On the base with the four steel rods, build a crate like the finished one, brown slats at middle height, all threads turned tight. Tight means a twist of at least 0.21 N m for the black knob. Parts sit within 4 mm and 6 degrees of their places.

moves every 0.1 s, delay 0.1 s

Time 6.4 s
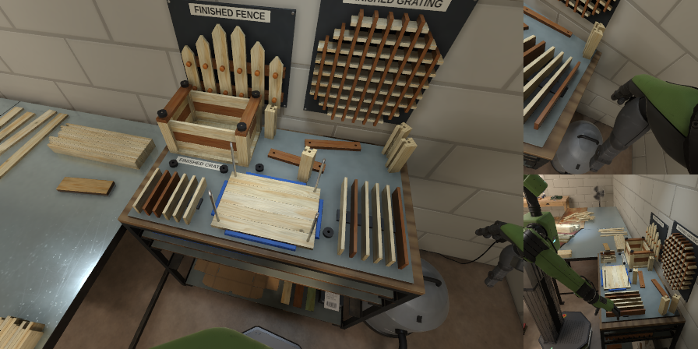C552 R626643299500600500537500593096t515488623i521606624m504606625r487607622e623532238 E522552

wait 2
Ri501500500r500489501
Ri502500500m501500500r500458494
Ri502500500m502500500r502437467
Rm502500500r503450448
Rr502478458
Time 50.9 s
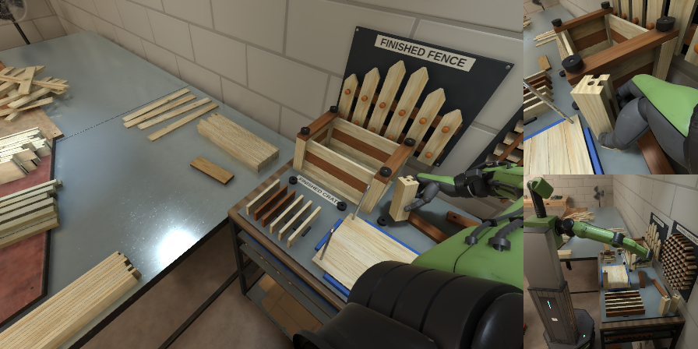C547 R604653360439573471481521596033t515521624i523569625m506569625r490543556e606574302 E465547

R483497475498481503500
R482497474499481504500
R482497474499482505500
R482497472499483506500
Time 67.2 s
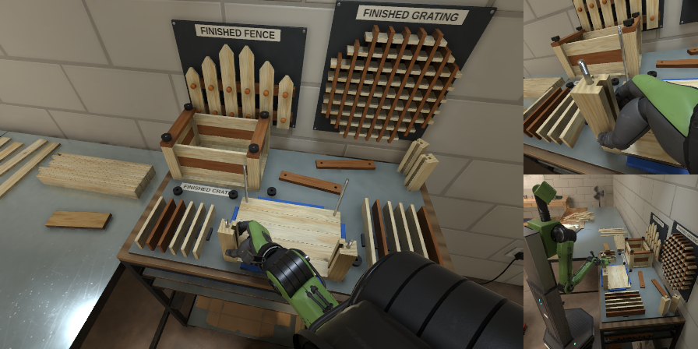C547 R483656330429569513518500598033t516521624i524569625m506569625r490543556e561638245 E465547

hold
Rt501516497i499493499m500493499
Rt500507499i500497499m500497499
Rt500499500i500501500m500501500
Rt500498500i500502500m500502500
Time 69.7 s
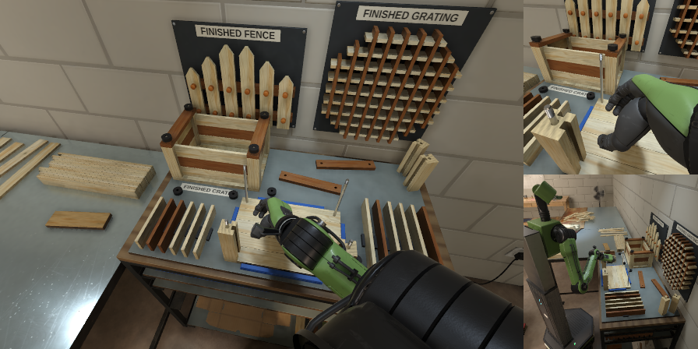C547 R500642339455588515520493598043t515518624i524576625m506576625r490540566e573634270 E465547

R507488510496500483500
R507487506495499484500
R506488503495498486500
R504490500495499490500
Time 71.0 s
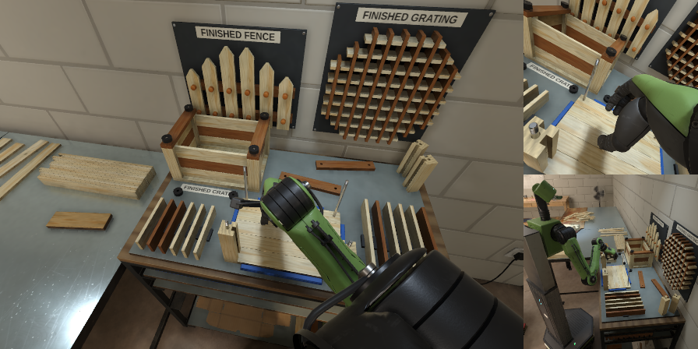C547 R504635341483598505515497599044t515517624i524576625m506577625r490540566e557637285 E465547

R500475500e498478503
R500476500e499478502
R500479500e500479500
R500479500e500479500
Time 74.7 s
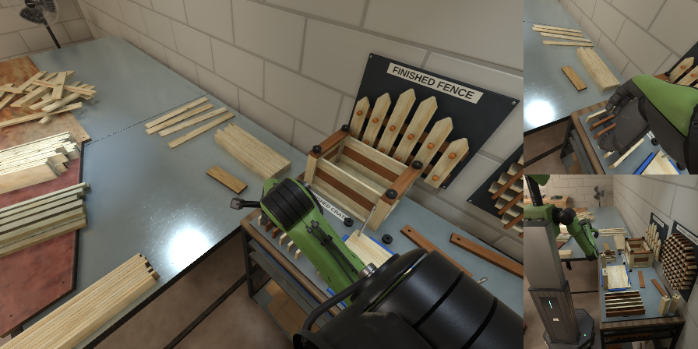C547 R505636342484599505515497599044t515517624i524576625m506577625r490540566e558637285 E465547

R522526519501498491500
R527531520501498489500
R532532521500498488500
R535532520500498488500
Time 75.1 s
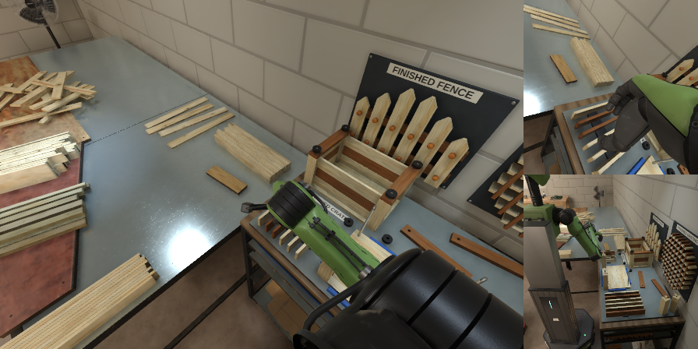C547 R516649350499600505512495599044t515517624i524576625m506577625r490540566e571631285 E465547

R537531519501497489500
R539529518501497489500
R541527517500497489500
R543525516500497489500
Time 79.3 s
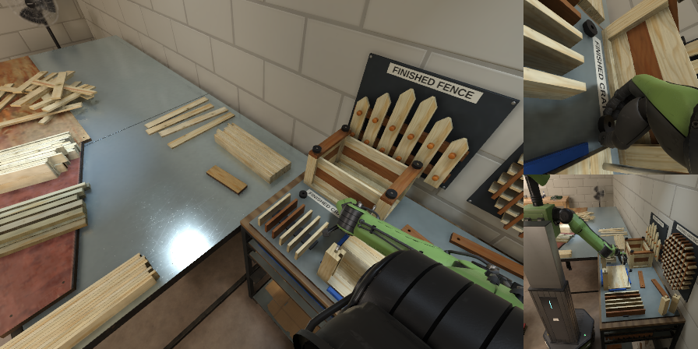C547 R578693371541591504494498600028t515522624i524564626m506566625r490540566e592616286 E465547

Rt501515497i499496498m500493498r500500497
Rt501509499i499497499m500496499r500500497
Rr500500497
Ri500496499r500500497
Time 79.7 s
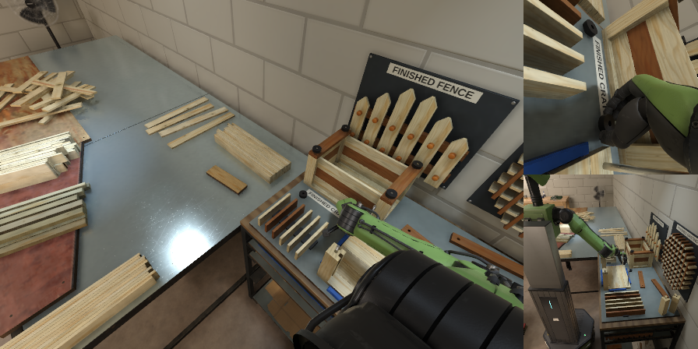C547 R578693370541591504494499600025t515525624i523565625m506565625r490540563e592616286 E465547

Rr500500497
hold
R500500500r500501497
R499497500
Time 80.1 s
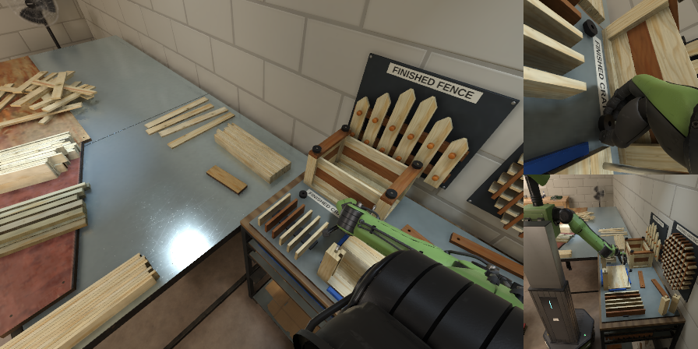C547 R577693370541591504494499600025t515525624i524565625m506565625r490540559e592616286 E465547

R497494501501500500500
R494491503r500501498
R490491505
R486494509
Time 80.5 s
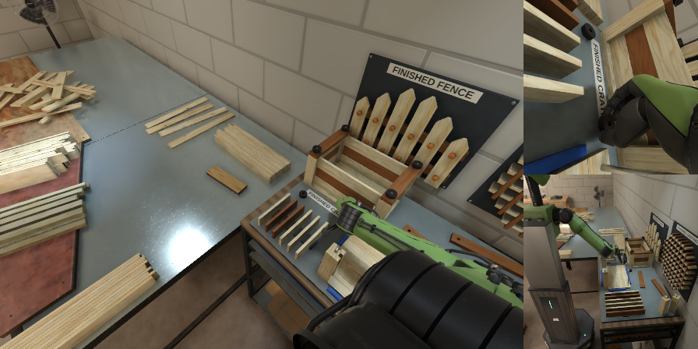C547 R576690371541591505494497600025t515525624i524565625m506565625r490542556e592615286 E465547

R484497512
R484499514
R485500513499500500500
R485502511499500501500
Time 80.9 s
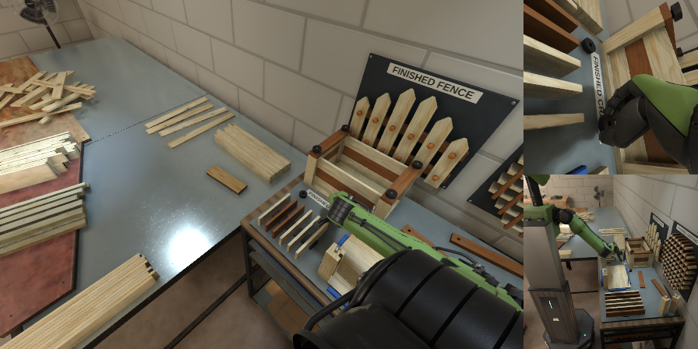C547 R569689376541591504494498600025t515525624i524565625m506565625r490542556e585620289 E465547

R488503509
R491504507499500501500
R494504506
R496502503500500501500
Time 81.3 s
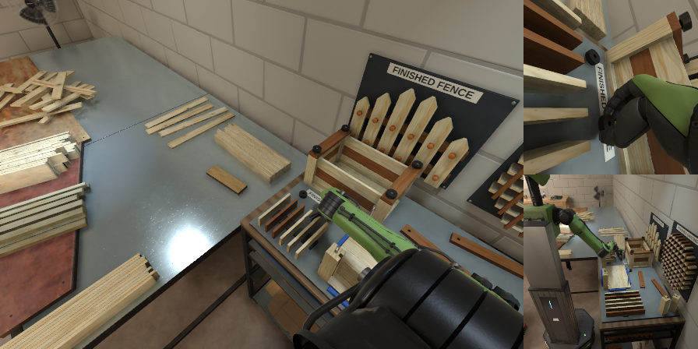C547 R565691380540592503494499600025t515525624i524565625m506565625r490542556e579624292 E465547

hold
R500500500
R500500500
hold
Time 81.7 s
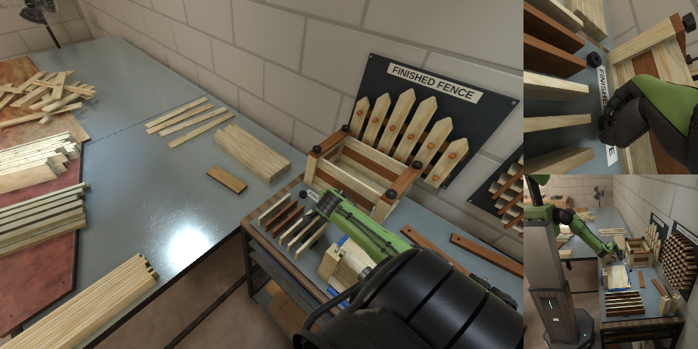C547 R564691381539592503494499600025t515525624i524565625m506565625r490542556e579624292 E465547

R500501500
R500503501
R499504501499501500500
R499503500t501506499i499497500r500501500
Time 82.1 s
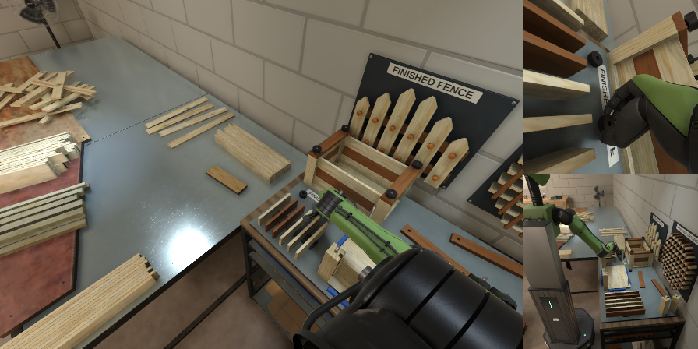C547 R564692381539592503494500600025t515525624i524565625m506565625r490542556e578624292 E465547

R500502500500500500500t500502500i500499500m500499500
Rt500499500i500501500m500501500r500499500
Rt500498500i500503500m500503500r500499500
Rt500497500i500504500m500504500
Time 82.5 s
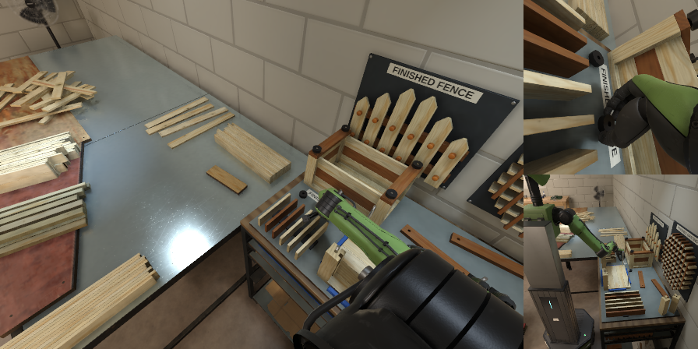C547 R564693381539592502494500600028t515523625i524566625m506566625r490542556e578624292 E465547

Rt500496500i500505500m500505500
Rt500493500i500512500m500510500r500499504
Rt500495500i500513500r500499507
Ri500512500r500499508
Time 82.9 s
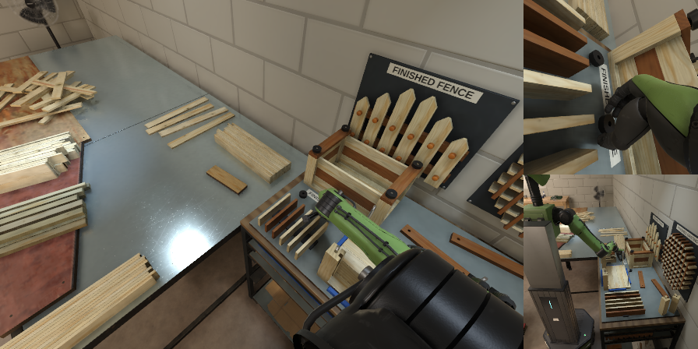C547 R564693381539592502494500600044t515517625i524576625m506576625r490541559e578624292 E465547

Rr500499506
R499499500
R498496500i500501500
R497493500i500497500r500500501
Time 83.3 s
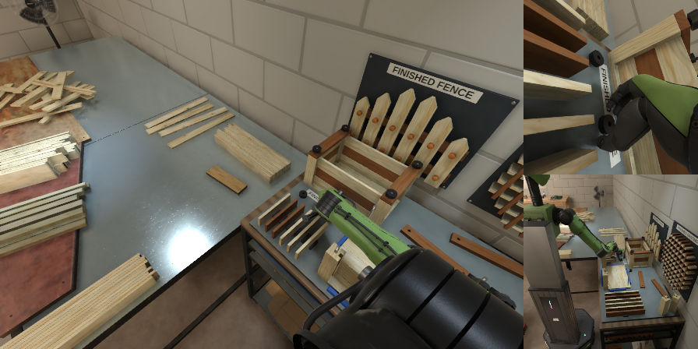C547 R564692381539592502494500600049t515516625i524583625m506577625r490540565e578624292 E465547

R496490500i500495500
R496487500501501500500t500496500i500500501m500504500
R496481501502501499500i500502500
R495473503503501499500
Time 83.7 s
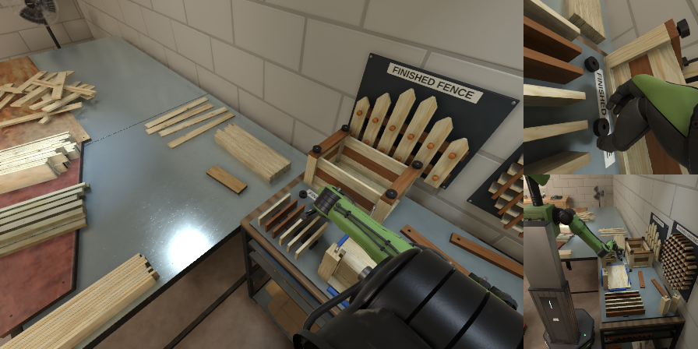C547 R562686381540592503495498600052t515513625i524581626m506580625r490540566e580623292 E465547

R493464506505501499500
R493456508507502499500
R494452510508502500500
R496451511509503500500
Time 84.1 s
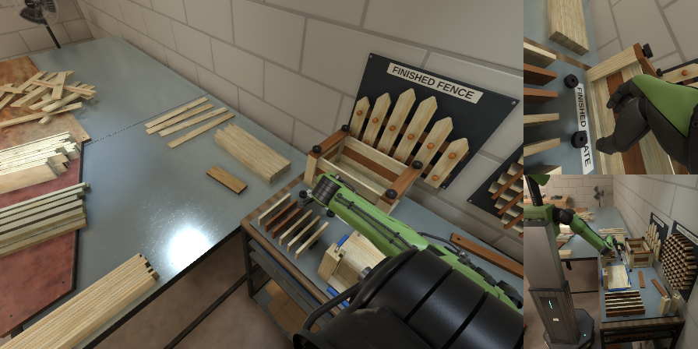C547 R559669385541591511498489599054t515512625i524582625m506581625r490540566e585617296 E465547

R505454512509504499500
R515459514508505497500
R529473514506509496500
R538486512504513497500
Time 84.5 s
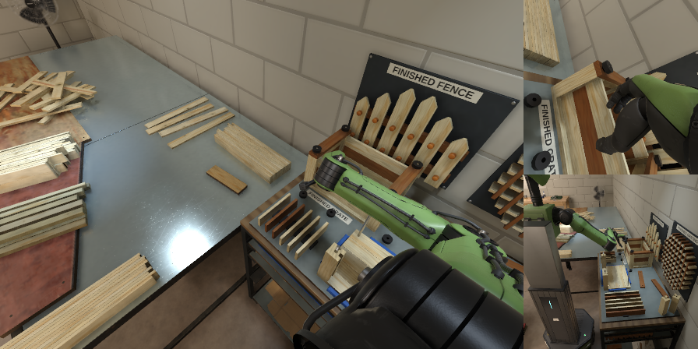C547 R566652390545588518506477597054t515512625i524582625m506581625r490540566e591607301 E465547

R537492508503516498500
R530490504503517500500
R525481502504517499500
R523471502506515497500
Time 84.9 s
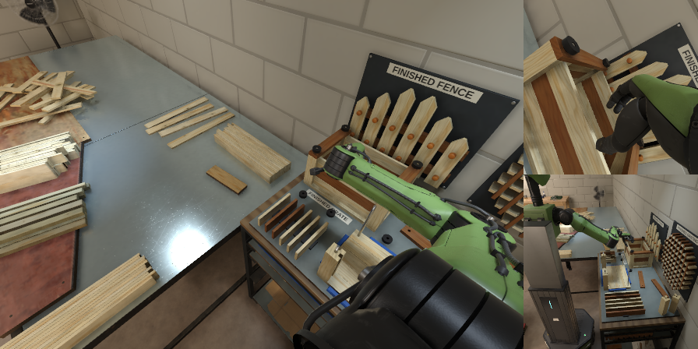C547 R579647393550586511529472592054t515512625i524582625m506581625r490540566e592603304 E465547

R520465503507512496500
R516465502507508495500
R511471502505505496500
R507480501503503497500
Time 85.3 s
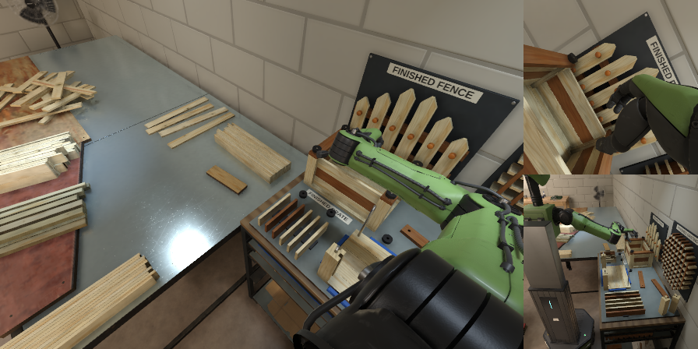C547 R587633394556582512539462584054t515512625i524582625m506581625r490540566e594595307 E465547

R503490500502501498500
hold
hold
R500500500
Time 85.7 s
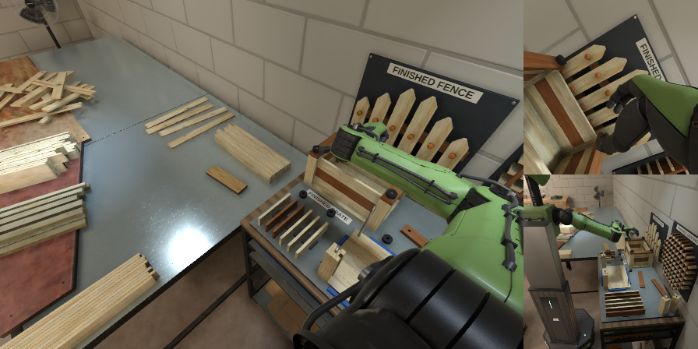C547 R588631394557581513539460583054t515512625i524582625m506581625r490540566e595593308 E465547

hold
B500500493
B500500481
R501500499 B500500467
B500500455
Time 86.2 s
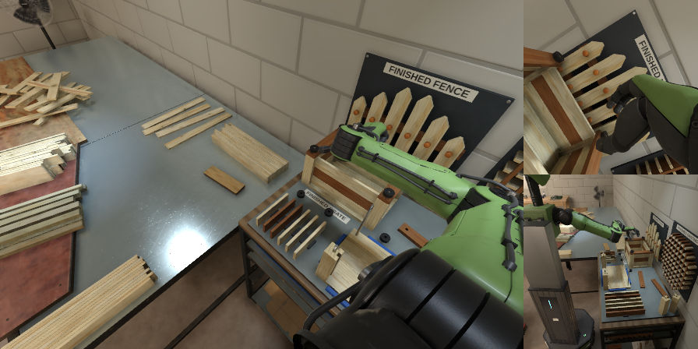C547 R588630394557581512539460583054t515512625i524582625m506581625r490540566e597593306 E465547

R502500499 B500500444
B500500435
R501500499500501500500 B500500428
B500500425
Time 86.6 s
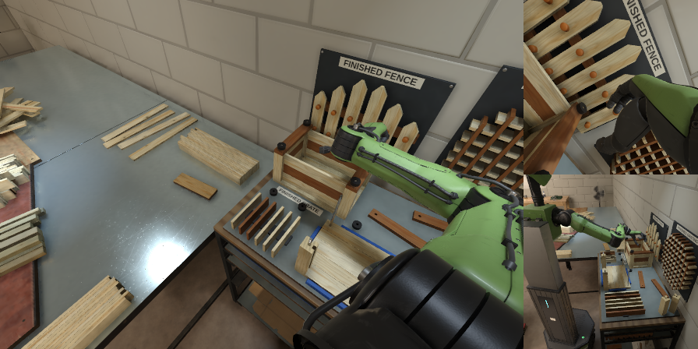C547 R588631394557581512539460583054t515512625i524582625m506581625r490540566e595593308 E465547

R500499499500500500500 B500500423
B500500425
B500500429
R499500500 B500500435
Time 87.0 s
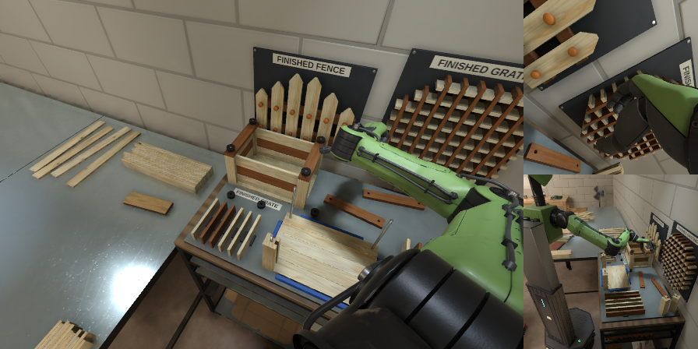C547 R588631394557581512539460583054t515512625i524582625m506581625r490540566e597593305 E465547

B500500444
B500500454
R499499500 B500500467
R498499500 B500500480
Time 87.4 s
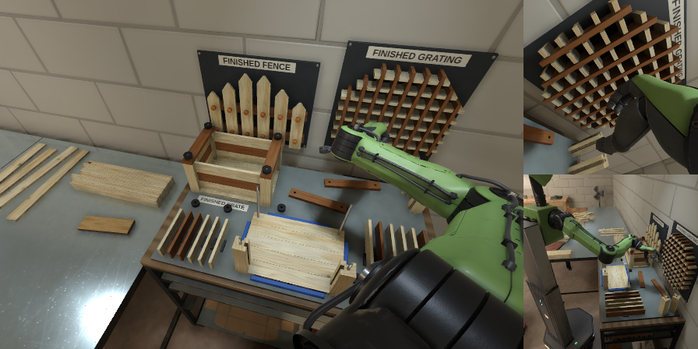C547 R588631394557581512539460583054t515512625i524582625m506581625r490540566e596593307 E465547

hold
R498499501
hold
hold
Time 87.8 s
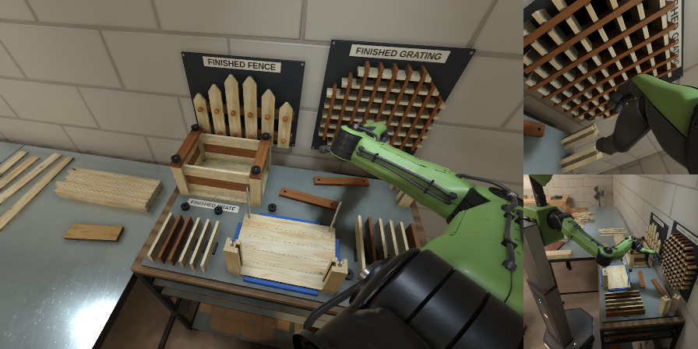C547 R588630394557581512539460583054t515512625i524582625m506581625r490540566e595593308 E465547

R500500499
hold
hold
R504503500502501501500
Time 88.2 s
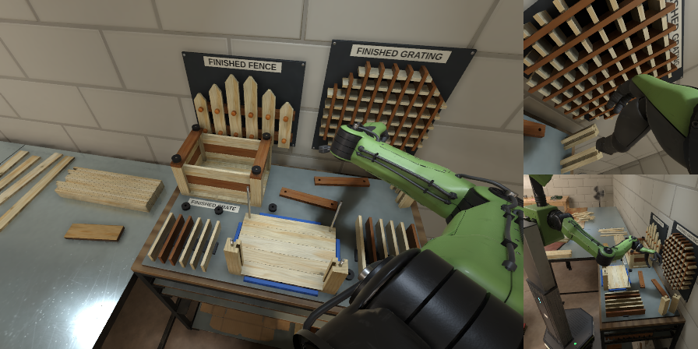C547 R588630394557581512539460583054t515512625i524582625m506581625r490540566e595593308 E465547

R510507501504502502500
R518511501507503503500
R523514501509504504500
R527516501511505506500
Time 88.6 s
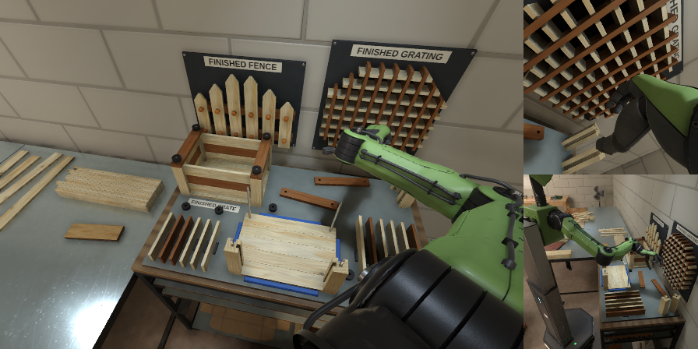C547 R593634395555582516543455578054t515512625i524582625m506581625r490540566e598590306 E465547

R529516501512505506500
R530514500512504506500
R529513499512504507500
R528511499511504507500
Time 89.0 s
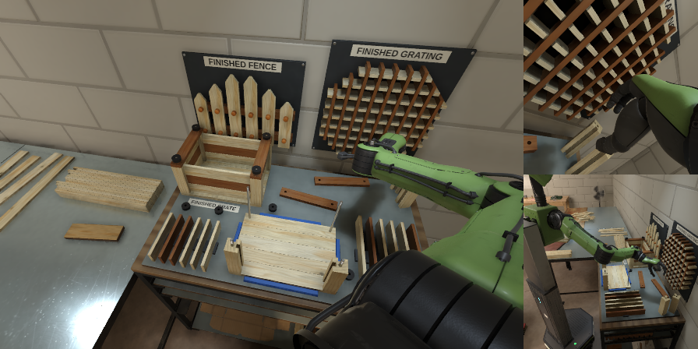C547 R605641395549583527553447567054t515512625i524582625m506581625r490540566e602584305 E465547

R529510499511504508500
R528508499511503508500
R527507499511503508500
R526505499510502508500
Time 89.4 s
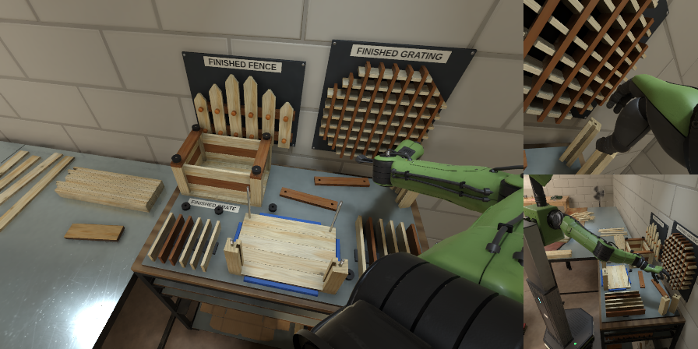C547 R617645395541583538562444555054t515512625i524582625m506581625r490540566e604578305 E465547

R525505498509502509500
R524504498509503510500
R525502499509503510500
R531497503509504510500
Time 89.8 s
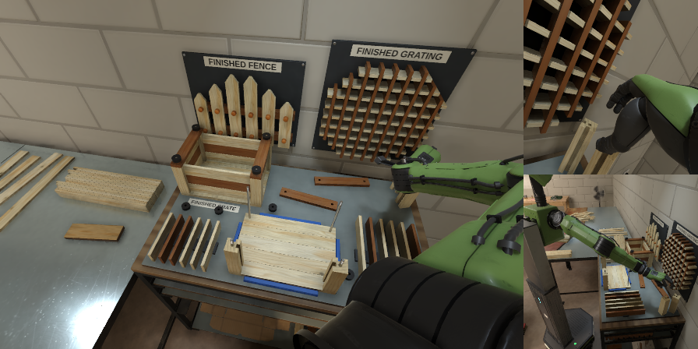C547 R628647395531582549572447545054t515512625i524582625m506581625r490540566e604572306 E465547

R535493509509505511500
R531495511506506509500
R523499511503505506500
R513506511500503504500
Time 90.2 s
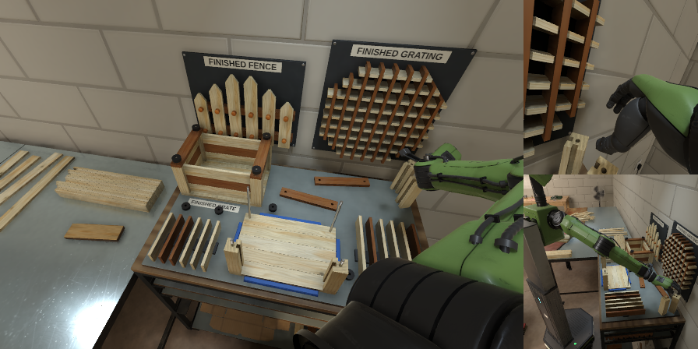C547 R641645399523580555581453534054t515512625i524582625m506581625r490540566e604579303 E465547

R504511511498501503500
R495516511497500503500
R490517511497500503500
R489515509497499503500
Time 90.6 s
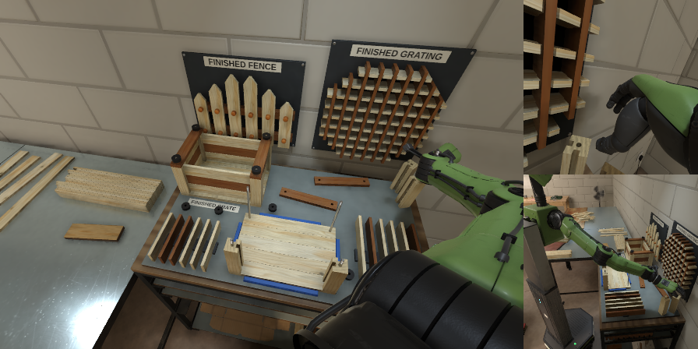C547 R642651404519583552584459535054t515512625i524582625m506581625r490540566e598593305 E465547

R490511507498499502500
R493508504499499501500
R495506502499499501500
R497504502
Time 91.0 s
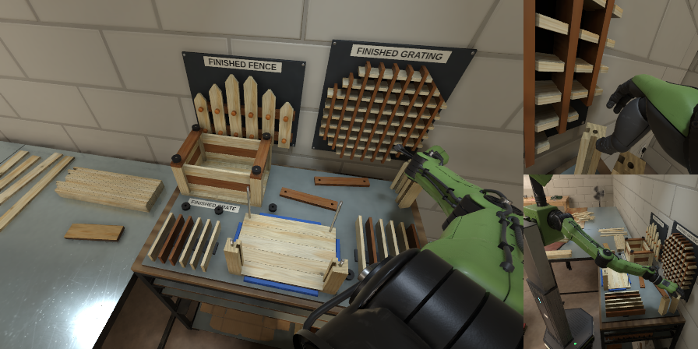C547 R638656407516585550585462537054t515512625i524582625m506581625r490540566e594597307 E465547

R498503502500500501500
R499502501
R499501500500500500500
hold
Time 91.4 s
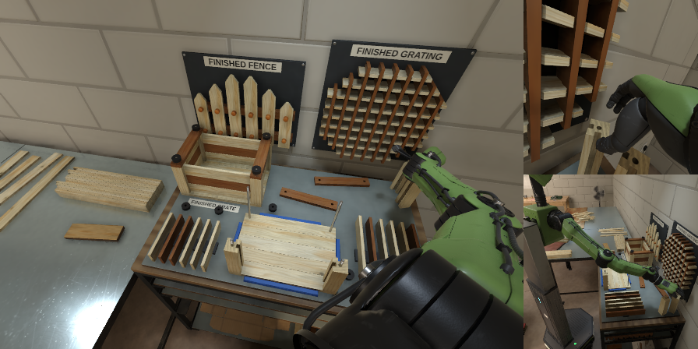C547 R637658407515586549585463538054t515512625i524582625m506581625r490540566e592598307 E465547

hold
R500502500499500500500
R499505501499499500500
R499506502499499500500
R499505503499499501500
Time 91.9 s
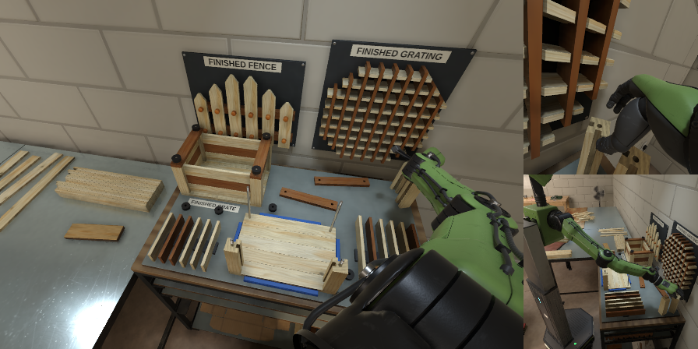C547 R637659408514586549585464539054t515512625i524582625m506581625r490540566e591599309 E465547

R499506503499500501500
R499506502499500501500
R499505501499500501500
R499504501
